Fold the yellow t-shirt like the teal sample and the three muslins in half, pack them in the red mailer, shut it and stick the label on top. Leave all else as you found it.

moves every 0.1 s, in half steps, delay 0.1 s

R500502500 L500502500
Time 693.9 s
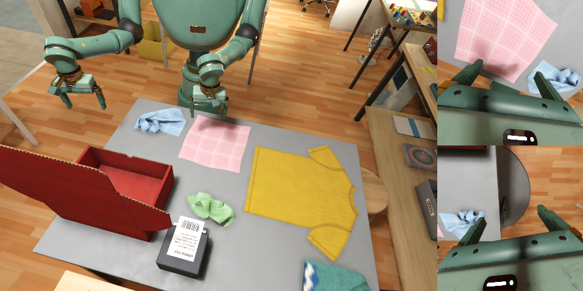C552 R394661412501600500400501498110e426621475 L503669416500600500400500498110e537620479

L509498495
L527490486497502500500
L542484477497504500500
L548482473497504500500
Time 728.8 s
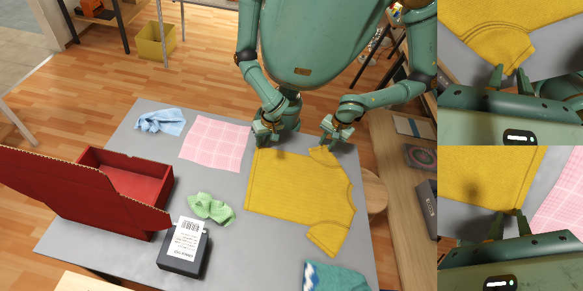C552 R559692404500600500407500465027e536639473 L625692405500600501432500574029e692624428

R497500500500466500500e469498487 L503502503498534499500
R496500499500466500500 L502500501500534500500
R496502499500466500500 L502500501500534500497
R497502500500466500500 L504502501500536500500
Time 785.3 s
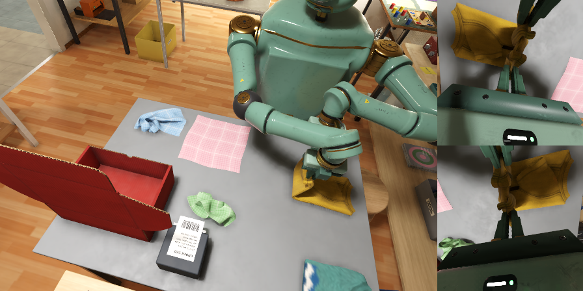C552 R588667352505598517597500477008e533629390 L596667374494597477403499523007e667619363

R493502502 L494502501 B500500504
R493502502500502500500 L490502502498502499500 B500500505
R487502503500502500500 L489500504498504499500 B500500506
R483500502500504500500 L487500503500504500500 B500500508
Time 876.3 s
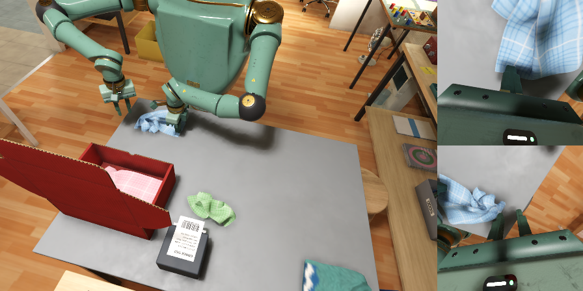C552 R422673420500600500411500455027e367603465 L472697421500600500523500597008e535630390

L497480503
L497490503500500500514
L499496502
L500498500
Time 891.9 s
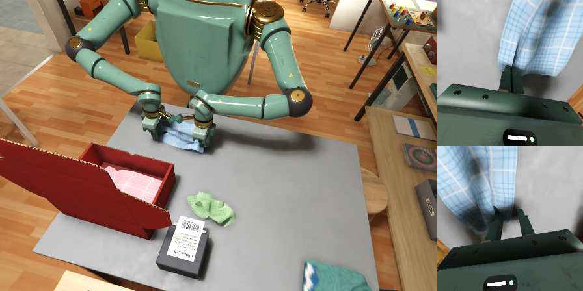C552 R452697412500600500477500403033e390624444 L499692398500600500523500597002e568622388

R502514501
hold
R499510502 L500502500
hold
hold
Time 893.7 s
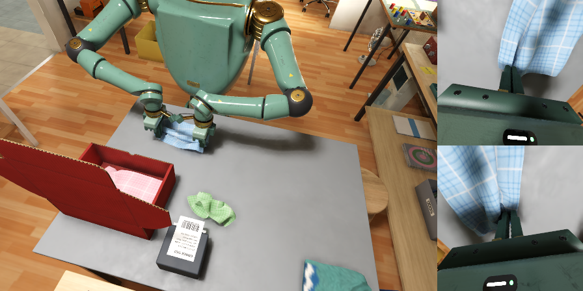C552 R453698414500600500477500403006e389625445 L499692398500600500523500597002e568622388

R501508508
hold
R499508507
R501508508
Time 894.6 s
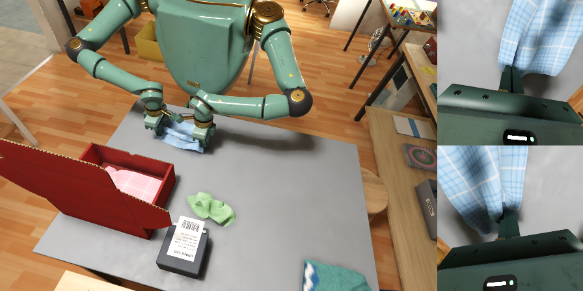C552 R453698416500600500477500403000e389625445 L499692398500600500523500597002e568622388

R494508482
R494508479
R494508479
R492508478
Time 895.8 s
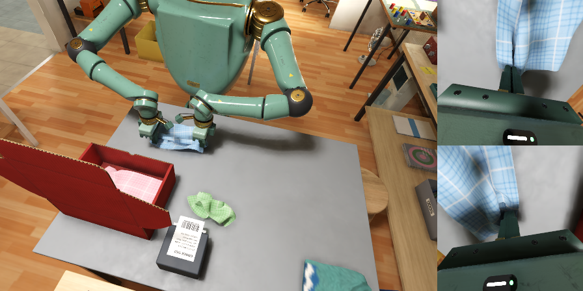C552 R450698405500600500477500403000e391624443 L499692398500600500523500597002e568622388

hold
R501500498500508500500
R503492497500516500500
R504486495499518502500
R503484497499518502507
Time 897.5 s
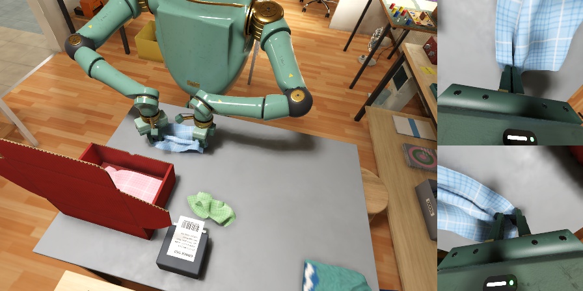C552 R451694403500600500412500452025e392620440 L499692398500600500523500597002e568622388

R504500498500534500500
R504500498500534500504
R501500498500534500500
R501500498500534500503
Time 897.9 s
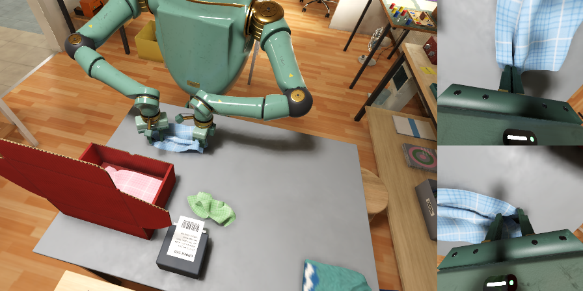C552 R452693403500600500403500476033e393619439 L499692398500600500523500597002e568622388

R501500498500534500500
R503502500500534500500
R502508501500534500500
R502514501498534499500
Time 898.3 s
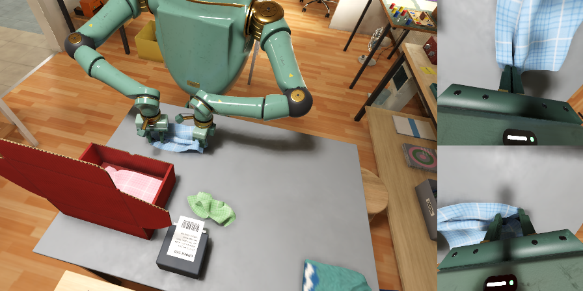C552 R452694403500600500400500502036e394618439 L499692398500600500523500597002e568622388

R503518503498532499500
R503518503500530500500
R503516503500520500500
R502514501
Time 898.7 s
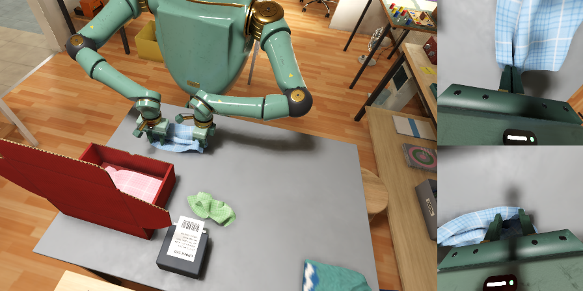C552 R453697403500600500403500523036e394620439 L499692398500600500523500597002e568622388

R499512502
R499512502
R500510503
hold
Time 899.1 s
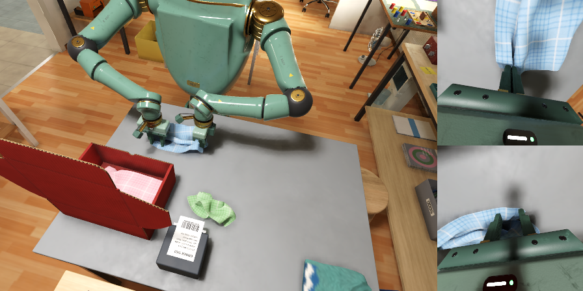C552 R453698403500600500403500523036e394621439 L499692398500600500523500597002e568622388

hold
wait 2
R499510502502500501496
hold
hold
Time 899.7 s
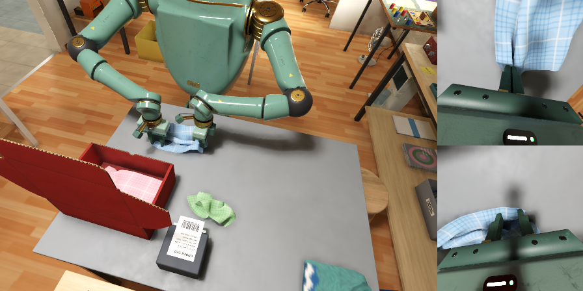C552 R453698403501600500403500523032e394621439 L499692398500600500523500597002e568622388

hold
R499510502499500502495
hold
hold
hold
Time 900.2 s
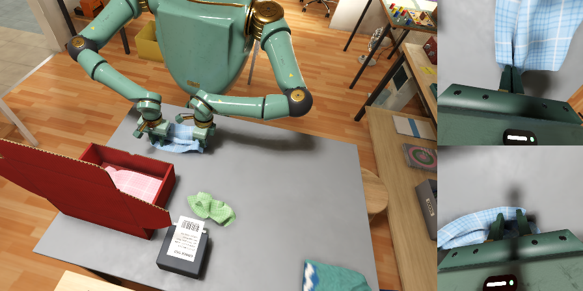C552 R453698403501600500403501523027e394621439 L499692398500600500523500597002e568622388

R497510503502500501495
hold
hold
hold
R496510502500498503495
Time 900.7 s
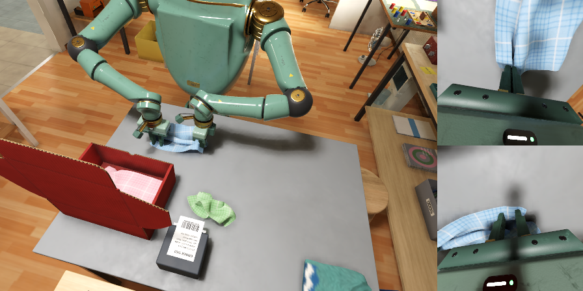C552 R453698403501600500403501524022e394621439 L499692398500600500523500597002e568622388

hold
hold
hold
R496510502500500500495
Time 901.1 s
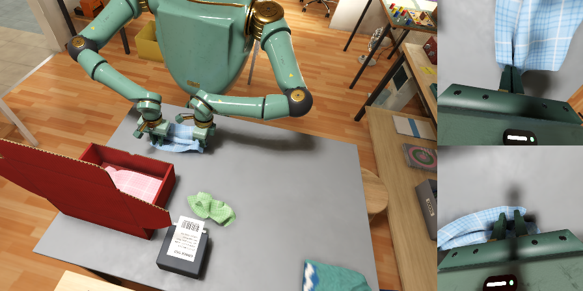C552 R453698403500600500403500523018e395621439 L499692398500600500523500597002e568622388

hold
hold
R499510502500500503500
R499510502500500503496
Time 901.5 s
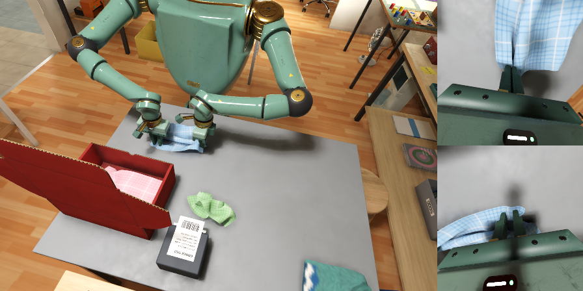C552 R453698403501600500403501523014e394621439 L499692398500600500523500597002e568622388

hold
hold
hold
R496510502500500500497
hold
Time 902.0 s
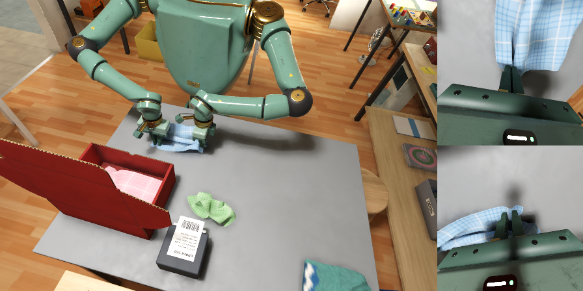C552 R453698403501600500403501523004e394621439 L499692398500600500523500597002e568622388

R497510503500500503503
hold
R499510502502500501495
hold
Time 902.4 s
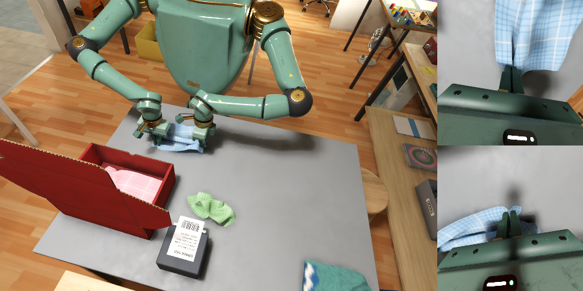C552 R453698403500600500403500524000e395621439 L499692398500600500523500597002e568622388

hold
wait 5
R497498503
R496488505
R497480503
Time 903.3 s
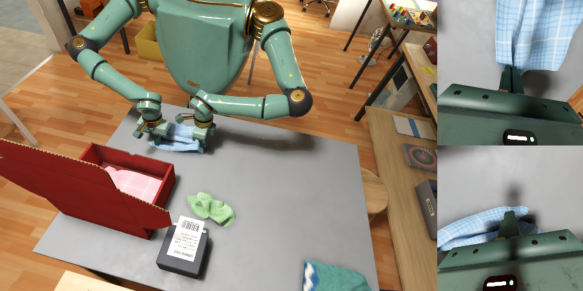C552 R453697403500600501403500524000e394620439 L499692398500600500523500597002e568622388

R500478503
R500478503
R500478503
R499486502
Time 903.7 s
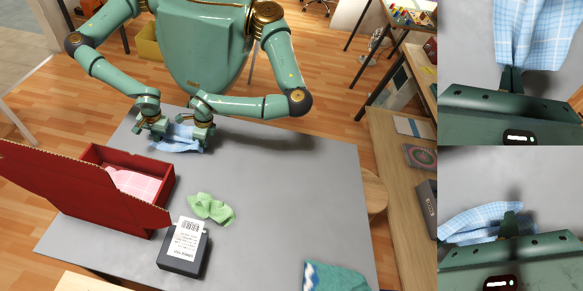C552 R453692404500600500403500523000e393616439 L499692398500600500523500597002e568622388

hold
hold
hold
R503506497500500500515 L497502500
R506508492500500500529 L492504501
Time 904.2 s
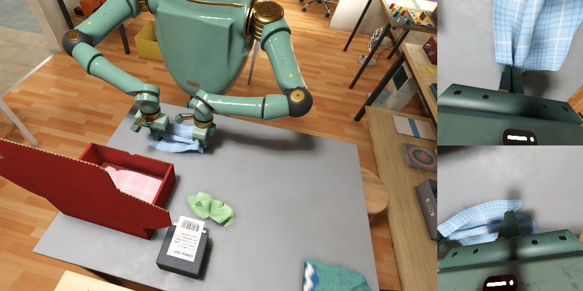C552 R452691404500600501403500523000e393616439 L499692398500600500523500597002e568622388

R508510491 L490504500
R508510491498500499517 L490504500
R506510492 L490504500
R506510492 L492504501
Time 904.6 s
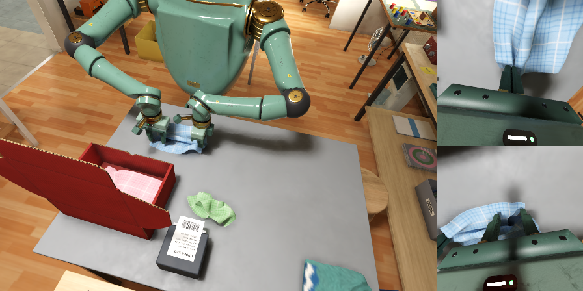C552 R454693402500600500403500523044e395617438 L497692398500600500523500597002e566622387

R505512497 L492504501
R504516498 L492504501
R502518501 L492506501
R500516500 L494506501
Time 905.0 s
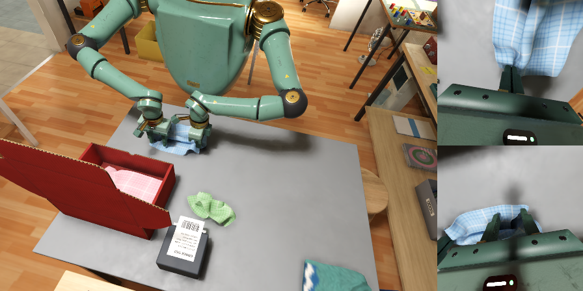C552 R455695401500600500403500524044e396619438 L495692398500600500523500597002e564623387

R500514500 L497504500
R500512500
R500512500
R500512500
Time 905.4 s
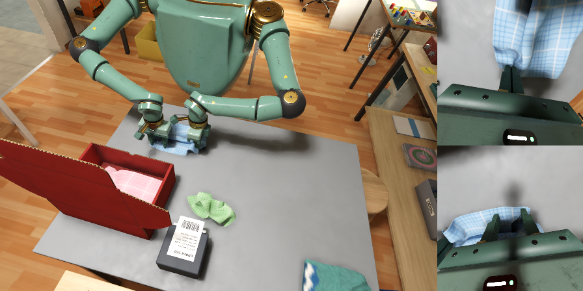C552 R455698401500600500403500523044e397621438 L494693398500600500523500597002e564623387

hold
hold
hold
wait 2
R500506503500500500495
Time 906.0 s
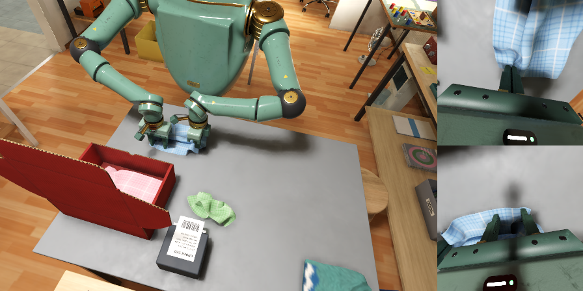C552 R455698401500600500403500523044e397621438 L494693398500600500523500597002e564623387

hold
hold
hold
R500506500500500500496
hold
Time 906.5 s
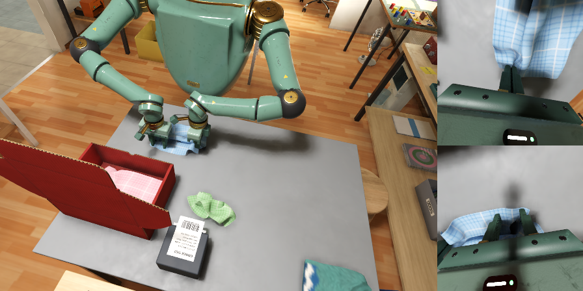C552 R455698401500600500403500523036e397621438 L494693398500600500523500597002e564623387

hold
hold
R500506500500500500496
hold
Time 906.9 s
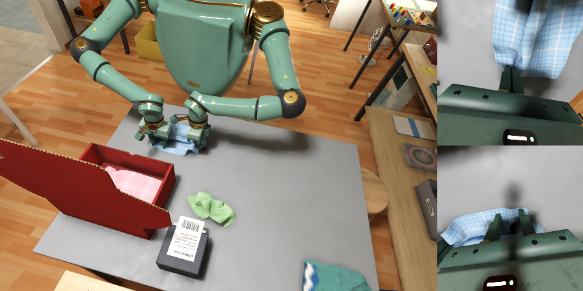C552 R455698401500600500403500523032e397621438 L494693398500600500523500597002e564623387

hold
hold
R500506503500500500496
hold
hold
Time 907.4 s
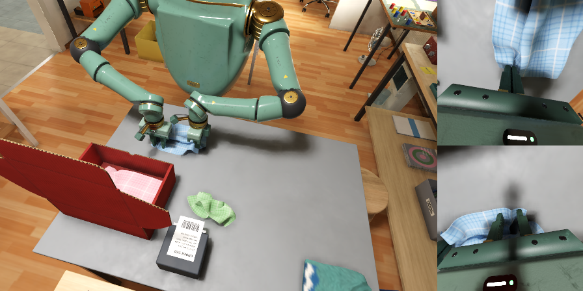C552 R455698401500600500403500523028e397621438 L494693398500600500523500597002e564623387

hold
R499506502500500500496
hold
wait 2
R500506500500500500495
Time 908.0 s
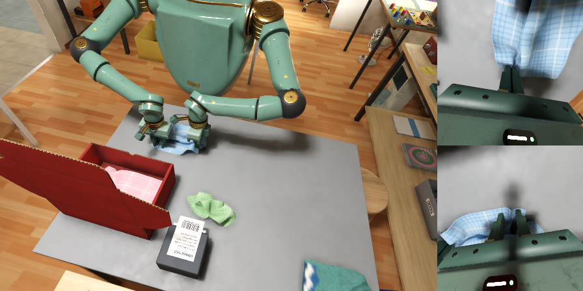C552 R455698401500600500403500523024e397621438 L494693398500600500523500597002e564623387

hold
hold
hold
R500506503500500500496
hold
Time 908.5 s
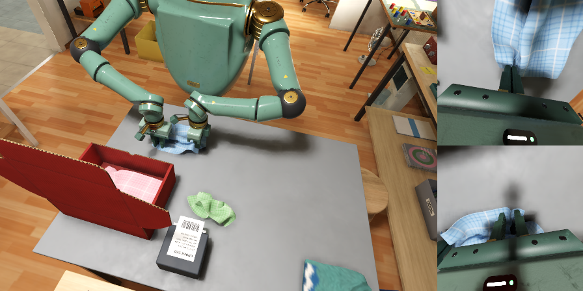C552 R455698401499600500403500523016e397621438 L494693398500600500523500597002e564623387

hold
hold
R499506502500500500496
hold
hold
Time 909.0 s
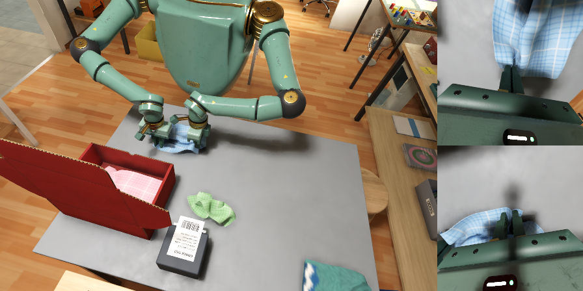C552 R455698401499600500403499523012e397621438 L494693398500600500523500597002e564623387

hold
R500506500500500500497
hold
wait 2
R500506503500500500497
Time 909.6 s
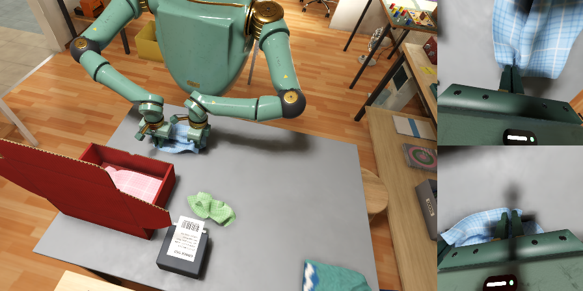C552 R455698401499600500403499523009e397621438 L494693398500600500523500597002e564623387

hold
R499506502500500500504
hold
R499506502500500500495
hold
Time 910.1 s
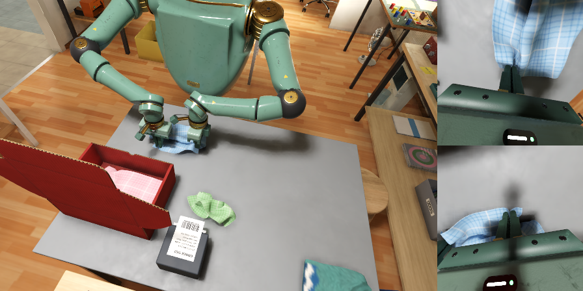C552 R455698401500600500403500523002e397621438 L494693398500600500523500597002e564623387

hold
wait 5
R499496502 L500496500
R499484504 L502490501
R500476503 L503488503
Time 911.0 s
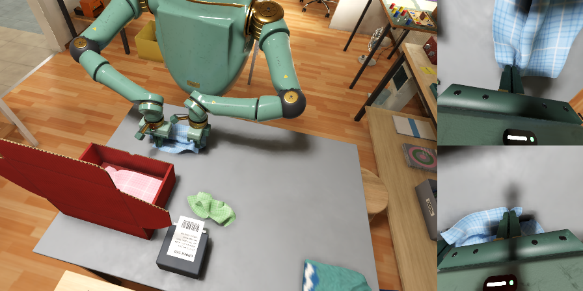C552 R455697401500600500403500523002e397620438 L494692398500600500523500597002e564623387

R502472504 L504486501
R505462509 L507476504
R507452514 L512464507
R510448516 L514456509
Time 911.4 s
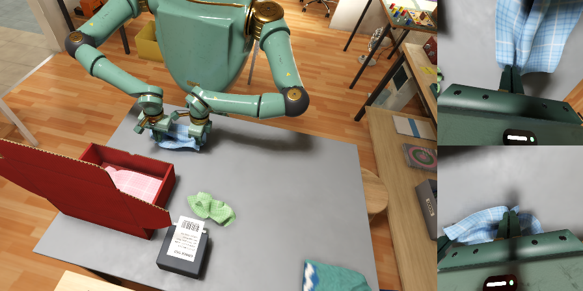C552 R456688403500600500403500523002e395614437 L496686399500600500523501597002e566618386

R510446516 L515456510
R510446516 L514458509
R509452515 L514460509
R505472509 L508476506
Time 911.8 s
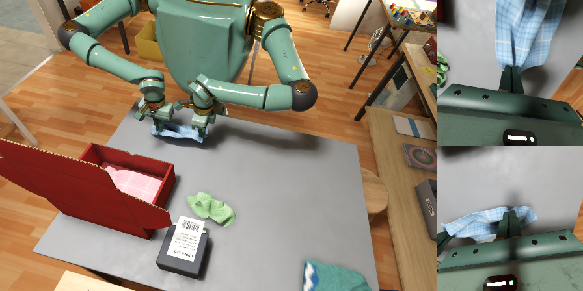C552 R458676406500600500403500523002e394605436 L499676400499600500523501597002e569612385

R502492504 L503494503
hold
R500502500
hold
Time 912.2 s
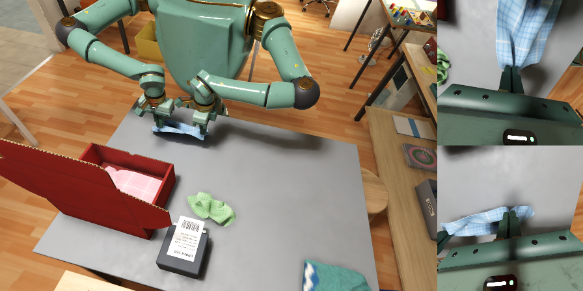C552 R458675407499600500403499523002e394604436 L499675401500600500523500597002e569611385

R502500501 L499500502
R502492501e500478503 L499490502e499480502
R500476500e503456505 L500476500e500460503
R499462502e505438507 L502464501e501444506
R500454503498500499500e506428508 L502456504e501438506
